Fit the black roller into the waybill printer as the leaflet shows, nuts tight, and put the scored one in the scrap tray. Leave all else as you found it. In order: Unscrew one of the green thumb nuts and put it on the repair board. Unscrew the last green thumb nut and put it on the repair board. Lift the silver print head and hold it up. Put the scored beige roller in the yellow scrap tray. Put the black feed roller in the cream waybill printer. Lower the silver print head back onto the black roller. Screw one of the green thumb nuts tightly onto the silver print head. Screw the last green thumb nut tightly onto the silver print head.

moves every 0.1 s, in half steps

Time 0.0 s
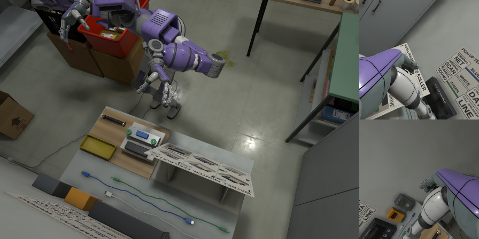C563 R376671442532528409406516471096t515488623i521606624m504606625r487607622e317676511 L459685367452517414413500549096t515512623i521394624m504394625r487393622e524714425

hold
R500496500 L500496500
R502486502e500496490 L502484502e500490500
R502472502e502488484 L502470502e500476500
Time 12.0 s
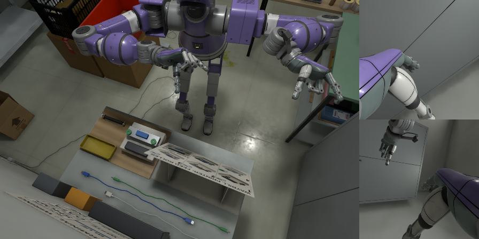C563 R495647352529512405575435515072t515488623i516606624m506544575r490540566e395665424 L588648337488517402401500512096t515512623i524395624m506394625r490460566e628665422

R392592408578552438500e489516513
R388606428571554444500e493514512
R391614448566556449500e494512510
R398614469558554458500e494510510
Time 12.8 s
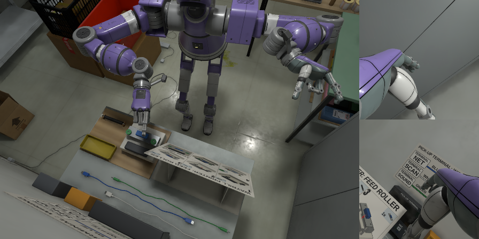C563 R453693339494578437499437422072t515488623i516606624m506544575r490540566e392671429 L588647337488517402401500512096t515512623i524395624m506394625r490460566e628665422

R448562516528534487500e497502503
R459550518520526491500e499504502
R471536515515518494500e500502502
R484520510510510498500
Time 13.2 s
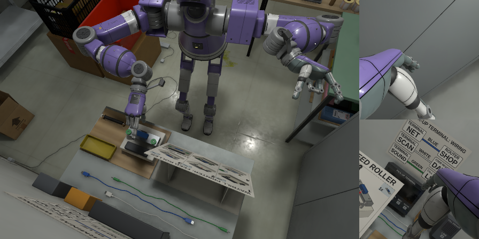C563 R444703342489586450482449416072t515488623i516606624m506544575r490540566e391672430 L588647337488517402401500512096t515512623i524395624m506394625r490460566e628665422

R495508503504506499500
R500504500
hold
hold
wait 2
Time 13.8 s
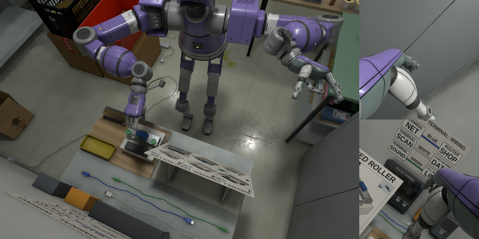C563 R444704343488587451480450416072t515488623i516606624m506544575r490540566e391672430 L588647337488517402401500512096t515512623i524395624m506394625r490460566e628665422

Le502488508
hold
Rt500505501i500495501 L495512497503502497500t500495501i500508501m500506500
Rt500511501i500489501 L489534490509506494500t500489501i500514501m500511500
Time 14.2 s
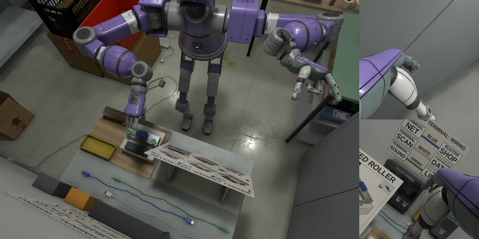C563 R444704343488586451480450416068t515490624i516602625m506544575r490540566e391672430 L588649336487519403401502514096t515510624i524399625m506397625r490460566e628664423

Rt500511501i500488501 L483558481516512488500t500489501i500514501m500512500
Rt500513500i500487500e500502500 L478580475521516483500t500487500i500511500m500512500e495572479
Rt500512500i500486500 L471592472522518480500t500488500i500504500m500512500e494564485
Rt500513500i500487500 L465594475522520478500t500494500i500504500m500505500e488574482
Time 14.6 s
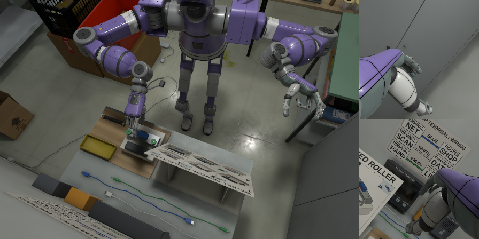C563 R444704343488586451480450416043t515506624i516585625m506544575r490540566e391672430 L582668331479536409404511527067t515494624i524412626m506412625r490460566e628677419

Rt500514500i500487500 L460592479521520476500t500495500i500504500m500505500e485572481
Rt500512500i500495500 L455590482519522477500t500489500i500506500m500504500r500500499
Ri500495500 L448588488517524477500t500498500i500501500m500502500r500500499
Rt500502500i499497500 L441586495515526478500t500491500i500504500m500505500
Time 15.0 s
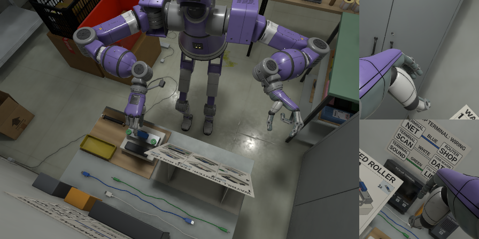C563 R444704343488586451480450416026t515519624i516576625m506544575r490540566e391672430 L571688328472553420413522545056t515487624i524416626m506416625r490460565e625689416

R500500500t500502500 L435578503513528476500t500504500i500499500m501500500r500500501
Rt501510498i501489498m500500498r500500499 L430572508509528477500r500500501
Rt500501500i500499500m500500499r500499500 L425570514507530478500m500498500
Rt500509499i501491499m500500499r500500499 L422566518505530478500e479538491
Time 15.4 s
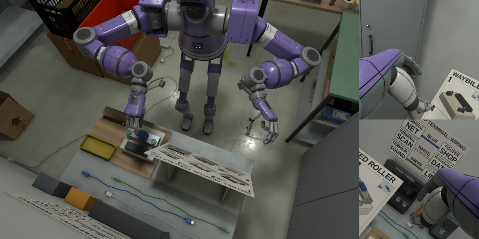C563 R444704343488586451480450416018t516524624i516570625m506544573r490540566e391672430 L556704330466563430430532563059t515490624i524416626m506416625r490460566e620699413

Rt499496501i499504501m500500501r500500501 L421558523503530479500
L416554528501532479500
L415550532499532480500
Rt500497500 L416542534497532480500
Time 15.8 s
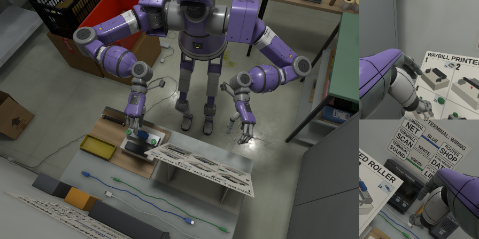C563 R444704343488587451480450416022t515521624i515572625m506544574r490540566e391672430 L537716337462569439452542577059t515491624i524416626m506416625r490460566e614709411

R502502500501504498500i500501500 L417536538495532481500e471536488
R504510499503510497500 L416532543491532481500e469534489
R510520500505518495500 L414528545490532482500e465536492
R514528499508526492500 L415526547490532482500e461536493
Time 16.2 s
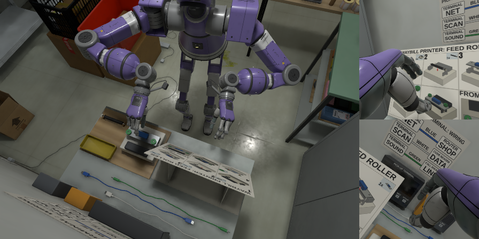C563 R445707343487588455470453417023t515520624i515573625m506544574r490540566e393673426 L519722346459572444478552583059t515491624i524416626m506416625r490460566e607717409

R514532499510530491500 L415526547490532482500e461534491
R516534498510530491500 L414526545491532481500e458532489
R516532498511532493500 L416526545491532481500e456530488
R516534500511532493500 L416528545491530481500e454528486
